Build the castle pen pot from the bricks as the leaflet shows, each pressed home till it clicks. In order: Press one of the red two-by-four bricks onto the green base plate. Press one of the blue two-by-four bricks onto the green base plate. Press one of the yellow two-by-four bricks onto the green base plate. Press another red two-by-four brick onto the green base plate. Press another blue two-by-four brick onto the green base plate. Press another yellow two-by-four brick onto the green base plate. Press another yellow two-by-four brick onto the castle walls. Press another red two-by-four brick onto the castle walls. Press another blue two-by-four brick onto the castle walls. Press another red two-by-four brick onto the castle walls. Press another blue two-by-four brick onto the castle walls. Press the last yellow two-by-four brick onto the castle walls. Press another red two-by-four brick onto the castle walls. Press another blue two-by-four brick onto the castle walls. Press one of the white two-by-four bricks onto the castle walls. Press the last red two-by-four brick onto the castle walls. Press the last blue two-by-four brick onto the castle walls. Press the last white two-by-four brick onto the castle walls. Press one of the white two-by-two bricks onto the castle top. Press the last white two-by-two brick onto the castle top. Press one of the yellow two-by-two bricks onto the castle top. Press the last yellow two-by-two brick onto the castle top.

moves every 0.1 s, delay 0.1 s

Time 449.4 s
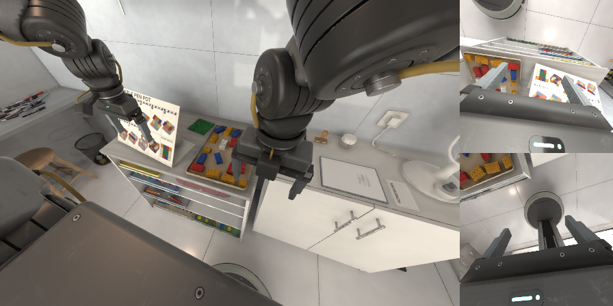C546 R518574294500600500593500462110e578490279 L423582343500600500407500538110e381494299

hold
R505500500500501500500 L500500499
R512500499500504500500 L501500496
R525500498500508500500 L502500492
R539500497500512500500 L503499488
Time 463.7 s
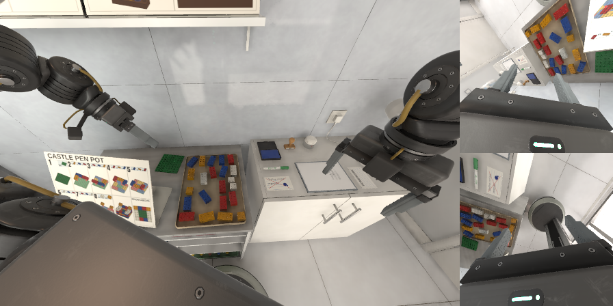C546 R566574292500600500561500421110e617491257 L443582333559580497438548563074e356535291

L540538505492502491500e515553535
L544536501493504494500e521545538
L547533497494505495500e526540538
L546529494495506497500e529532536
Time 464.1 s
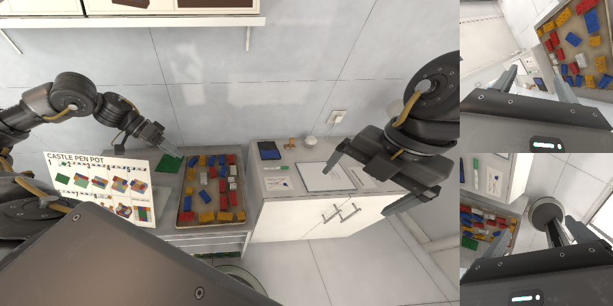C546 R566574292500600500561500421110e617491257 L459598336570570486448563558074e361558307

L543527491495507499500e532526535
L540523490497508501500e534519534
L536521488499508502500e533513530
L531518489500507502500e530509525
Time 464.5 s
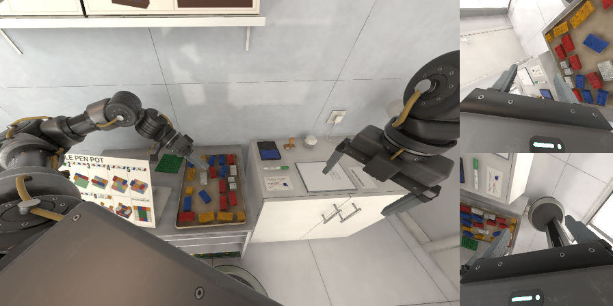C546 R566574292500600500561500421110e617491257 L479610333569567474456568558074e375570323

L525515489500506502500e527506521
L519512491500505503500e521503516
L514509493500504502500e518501513
L509506496501503501500e511500508
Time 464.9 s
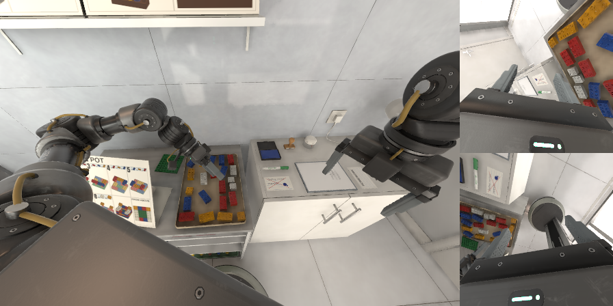C546 R566574292500600500561500421110e617491257 L490617328564569467459567562074e387573332

L504502498
hold
L500500499
hold
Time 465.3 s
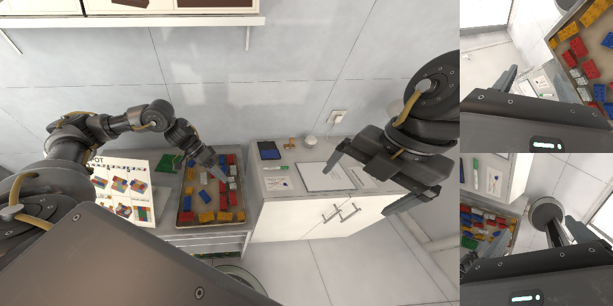C546 R566574292500600500561500421110e617491257 L493619327562570466461566564074e389572334

hold
L500500500500500501500
L503502499500501501500
L508507496500503502500e511500507
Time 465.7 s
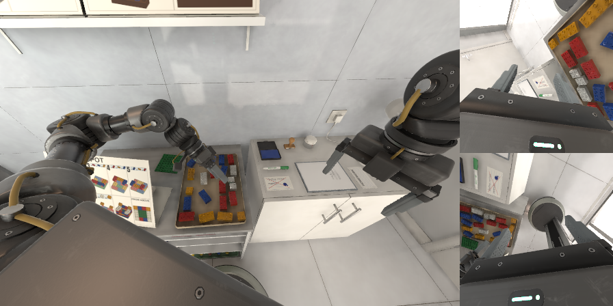C546 R566574292500600500561500421110e617491257 L493619327562571466460566564074e390573335

L514513493501505503500e521499513
L520518491503507505500e529498517
L522524489504508507500e540495521
L522528488506510509500e547493522
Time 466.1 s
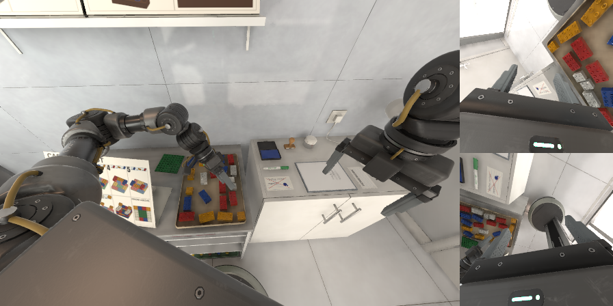C546 R566574292500600500561500421110e617491257 L500626324555575463462562569074e398573340

L519531489509512511500e554488522
L515533493512513513500e557482520
L509533499515513514500e558477516
L502531506517513514500e560471512
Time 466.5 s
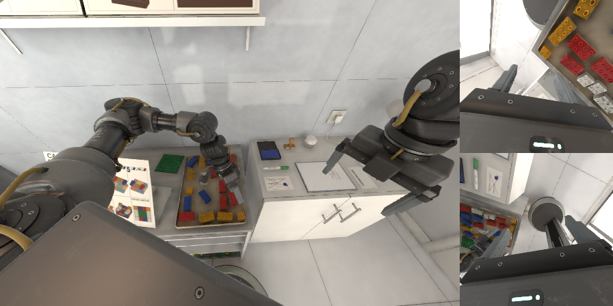C546 R566574292500600500561500421110e617491257 L507639320534588466467545583074e421568349

L497526513517512514500e556470507
L493520519517511513500e551472503
L491515523517510512500e543475500
L491510523515508509500e534479497
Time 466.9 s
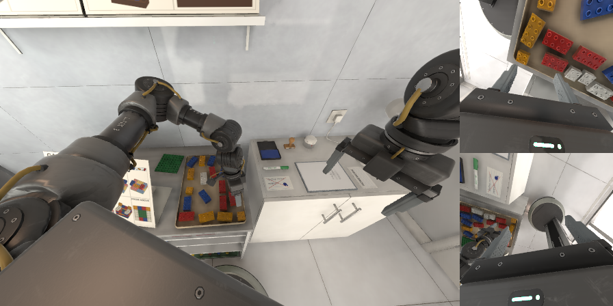C546 R566574292500600500561500421110e617491257 L505650327510599486477516596074e444556353

L493505519511506507500e525484497
L496502513507504504500e517488497
Le508495498
L500500501501500501500
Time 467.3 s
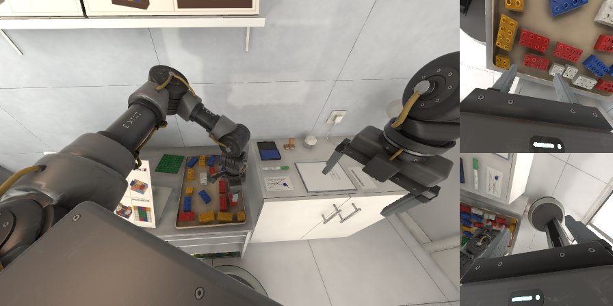C546 R566574292500600500561500421110e617490257 L503652334500600500484500599074e455548352

hold
L500499500500500500500
L500500499
L500509499
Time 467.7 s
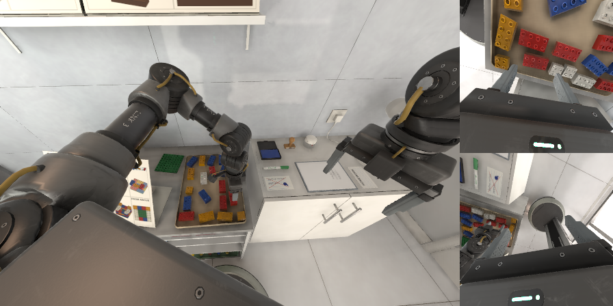C546 R566573292500600500561500421110e617490257 L503652334500600500484500599074e456547352

L500520498
L500526498500501500500
L500527499
L500522500
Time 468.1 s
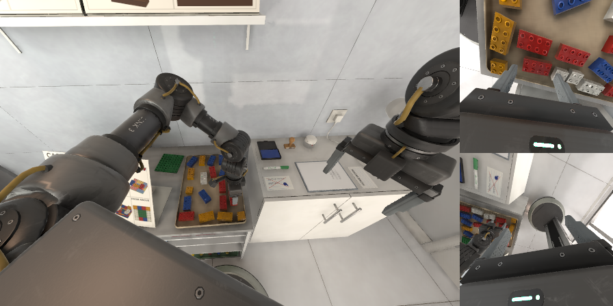C546 R566573292500600500561500421110e617490257 L503660333500600500484500599074e458553352

L500518499
L500512499
L500510500500500500478
L500510500
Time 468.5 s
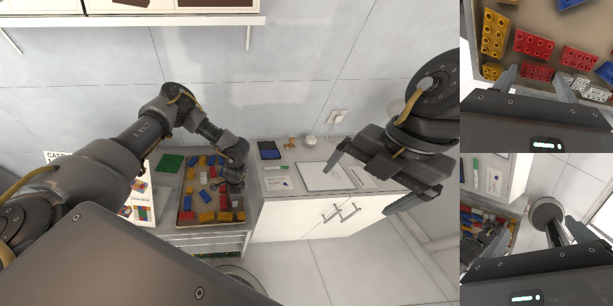C546 R566573292500600500561500421110e617490257 L503666334500600502484498599074e459559353

hold
hold
hold
hold
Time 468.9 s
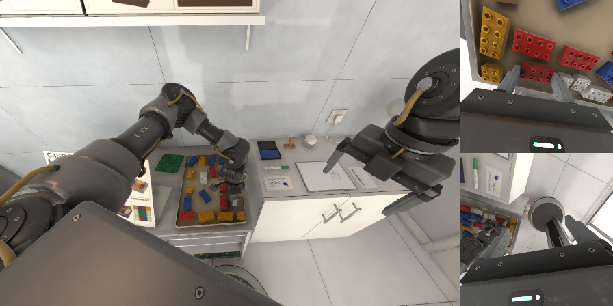C546 R566573292500600500561500421110e617490257 L503666334500600501485499599063e459559352

hold
hold
hold
L500499499
L500491499
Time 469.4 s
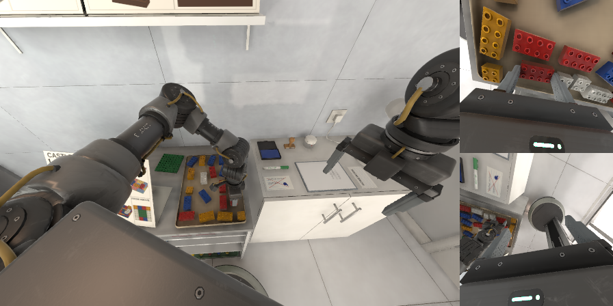C546 R566573292500600500561500421110e617490257 L503666334500600501485499599062e459560352

L500481500
L499475501e495478502
L494479504500497500500e491481502
L486488511500494500500e484489502
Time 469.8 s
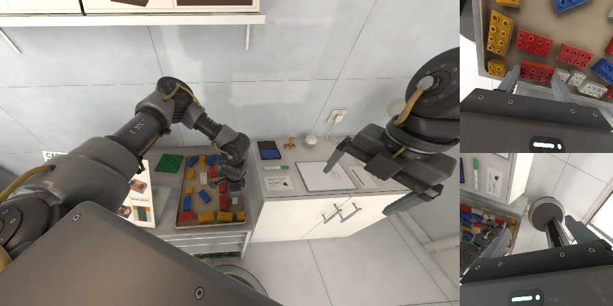C546 R566573292500600500561500421110e617490256 L503660333500600500484500599062e457554352

L472496524500487500500e465495504
L459499536500480500500e450496504
L450500542500477500500e443496501
L448500543500476500500e442504497
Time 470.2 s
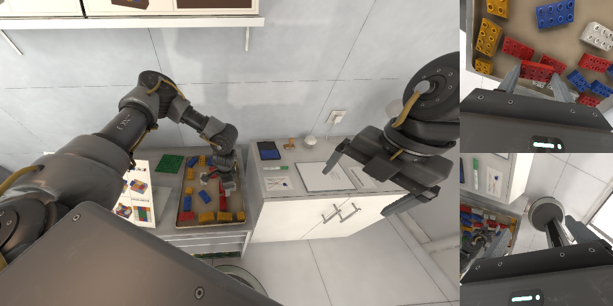C546 R566575292500600500561500421110e617491257 L491658343500600500466500594062e443552353

L448500542500476500500e442510494
L449499542501476500500e451503492
L448500543501476500500
L448500544500476500500
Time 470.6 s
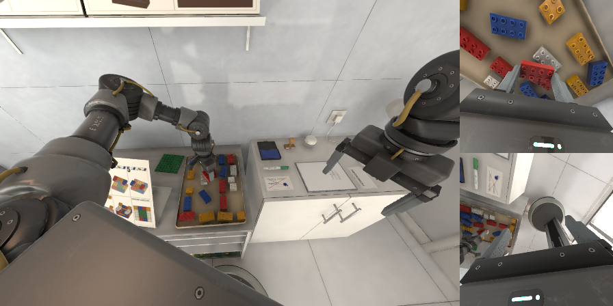C546 R566574292500600500561500421110e617491257 L469657361500600500435500576062e420553350

L449501543500476501500
L449500543501476501500
L449500543501476500500e486501496
L450500542500477500500
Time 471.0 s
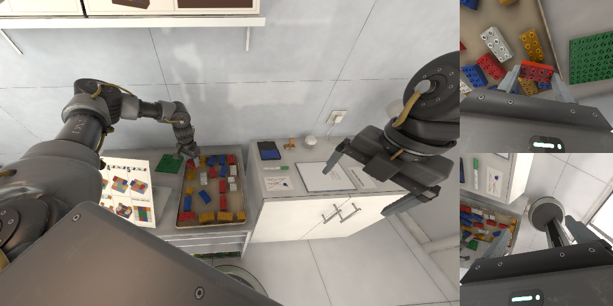C546 R566574292500600500561500421110e617491257 L446657380500600500412500548062e407555346

L455499538500479500500
L463500531501482501500
L476503521501488501500
L487506512501494501500
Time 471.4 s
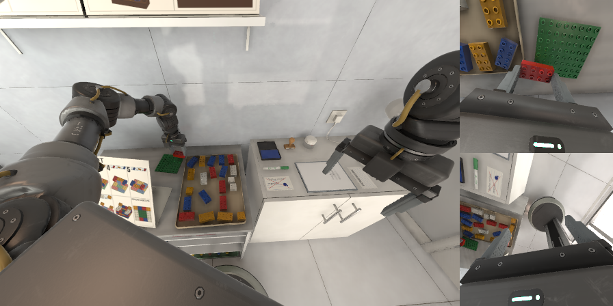C546 R566574292500600500561500421110e617491257 L426657395500600500402501518062e406557346

L496510504500498500500
L500512501500499500500
L501510500
L500505500
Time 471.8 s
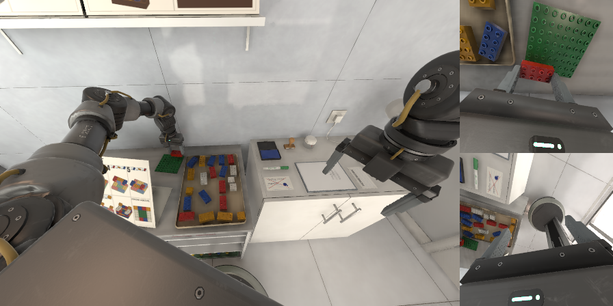C546 R566574292500600500561500421110e617491257 L422661399500600500401500511062e409561347

L500502499
hold
hold
hold
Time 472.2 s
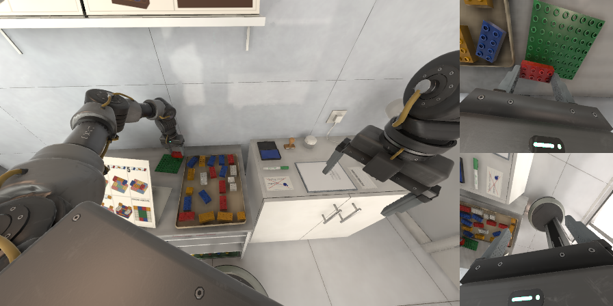C546 R566574292500600500561500421110e617491257 L422663398500600500401500511062e409561347

L499504501
L498507501
L498508501
L499507500
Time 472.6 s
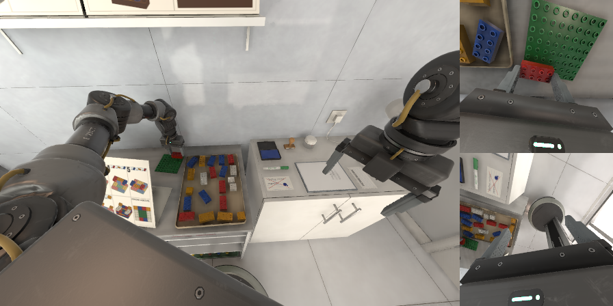C546 R566574292500600500561500421110e617491257 L422665399500600500401500511062e410563347

hold
L500503499
hold
hold
L500500500
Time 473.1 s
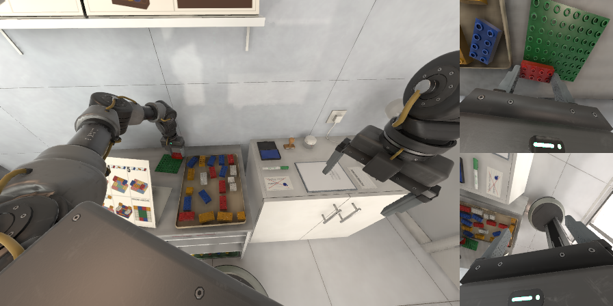C546 R566574292500600500561500421110e617491257 L422666399499600501401499512062e410564347

L499499500
L499500500
L500502500
hold
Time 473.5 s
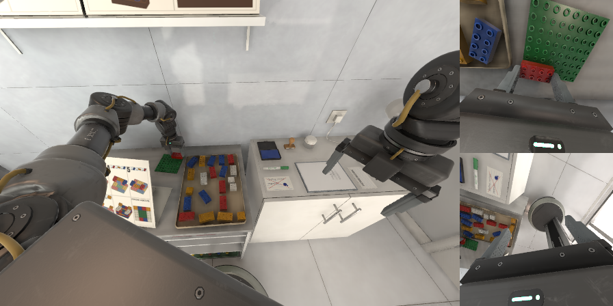C546 R566574292500600500561500421110e617491257 L422666399500600500401500511062e410564347

L500502500
L500502500
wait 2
L500508500
L500513500
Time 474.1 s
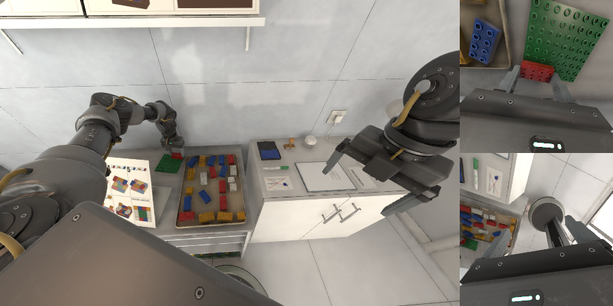C546 R566574292500600500561500421110e617491257 L422666399500600500401500511062e410564347

L500515500
hold
L500507500
L500502500
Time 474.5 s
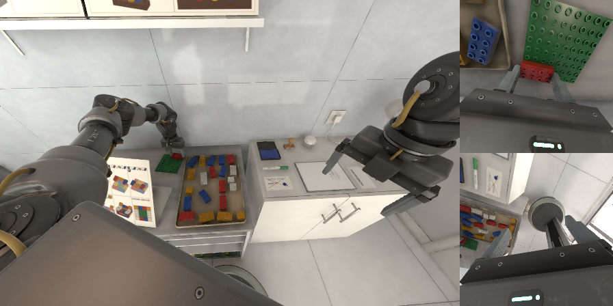C546 R566574292500600500561500421110e616491258 L421667400500600501401500511062e411566348

L500500500
hold
hold
L500500499500500500512
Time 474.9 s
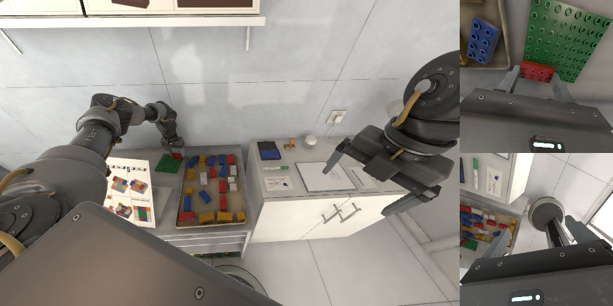C546 R566574292500600500561500421110e617491257 L422667399500600500401500511062e410565347

hold
hold
hold
L501498500
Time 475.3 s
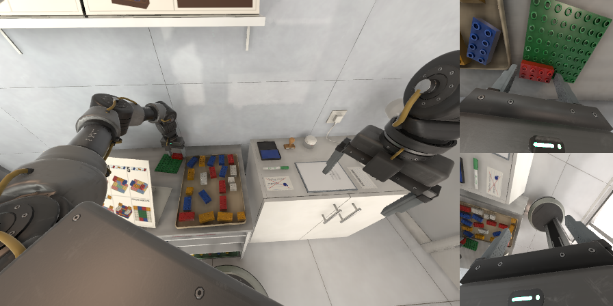C546 R566574292500600500561500421110e617491257 L422667399500600500401500511074e410565347

L501490500e498491500
L501482500e496484501
L506482499
L515487497500501500468
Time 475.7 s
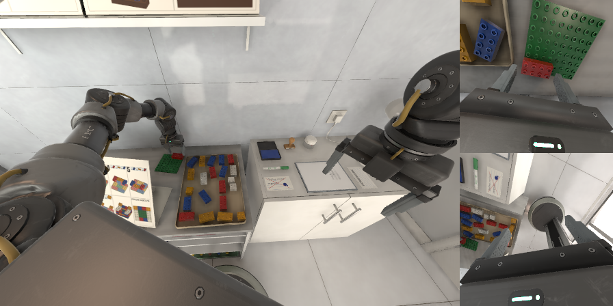C546 R566574292500600500561500421110e617491257 L422662399500600500401500511074e409561347

L531494494500503500500
L546498492500505500500
L555500490500506500500
L557500490499505500500
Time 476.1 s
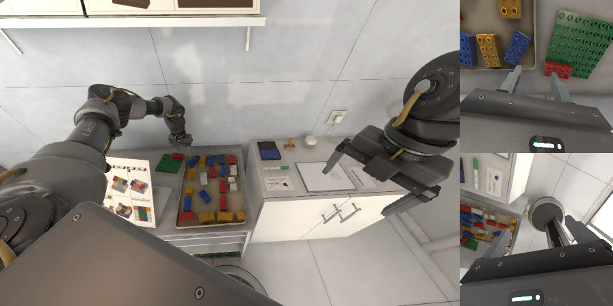C546 R566574292500600500561500421110e617491257 L438659397500600501401500517050e413559348

L557500490499505500500e535498508
L557500490500505500500
L551501491500505500500
L543503492500504500500
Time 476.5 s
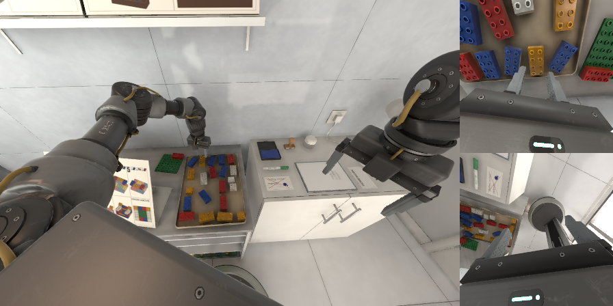C546 R566574292500600500561500421110e617491257 L462660393500600500403500524042e426558352

L528506495500503499500
L515507497
L505505499
L502503500
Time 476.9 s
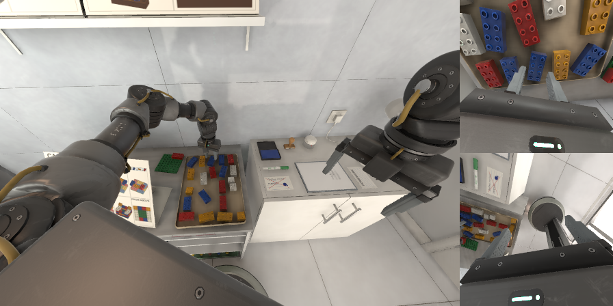C546 R566574292500600500561500421110e617491257 L473662391500600500404500528042e435561353

hold
hold
hold
hold
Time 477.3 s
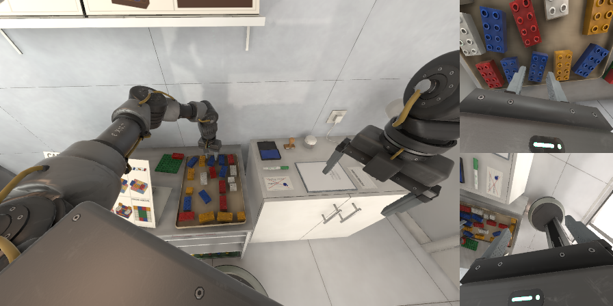C546 R566574292500600500561500421110e617491257 L473662391500600500404500528042e436562353

L499503499500498500500
L499507498500497500500
L499511499
L500513500
L500511500
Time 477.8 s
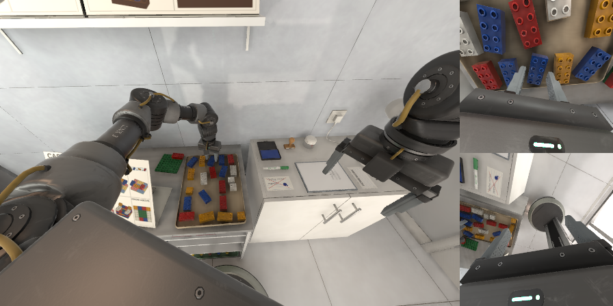C546 R566574292500600500561500421110e617491257 L473665391500600500403500525042e436564352

L500508500
hold
hold
L500500499500499500477
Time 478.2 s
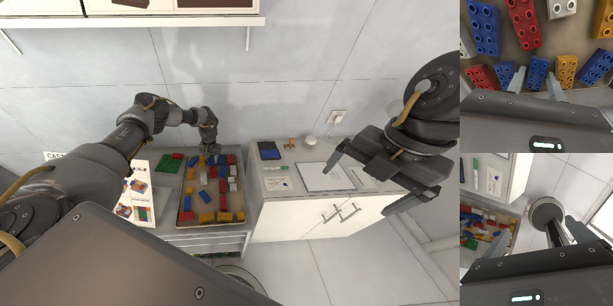C546 R566574292500600500561500421110e617491257 L473669391500600500403500525042e437566352

hold
L500500500
hold
hold
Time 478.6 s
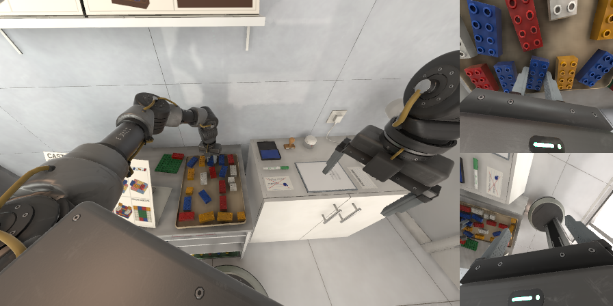C546 R566574292500600500561500421110e617491257 L473669390500600500403500524031e437567352

hold
L500493500
L500485500
L500479500
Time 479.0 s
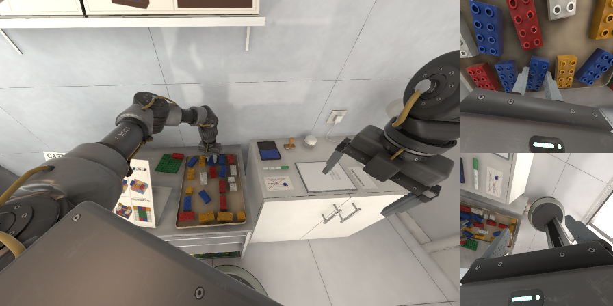C546 R566574292500600500561500421110e617491257 L473667391500600500403500524030e437566352

L499479499500501500500e495483502
L494484500500504500500
L487490502500508500500
L472495505500517500500
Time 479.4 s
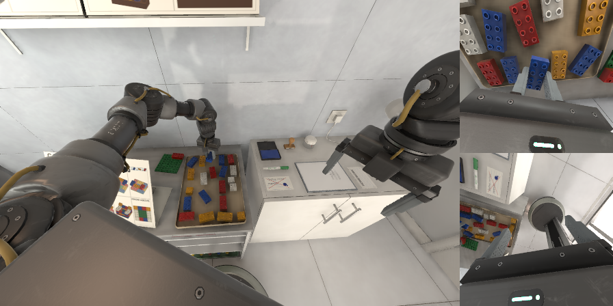C546 R566574292500600500561500421110e617491257 L471659391500600500404500528030e434560353

L459499507500525500500
L452500508500529500500
L450500509500530500500
L450500509500531501500e471500493
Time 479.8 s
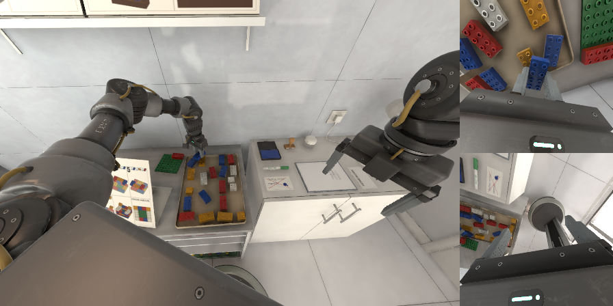C546 R566574292500600500561500421110e617491257 L453659393500600500421500562030e424556351

Re500500499 L450499509501532501500e472503493
L449499508500532501500e474505492
L450499509500531500500e479504493
L450502508500531500500e481506492
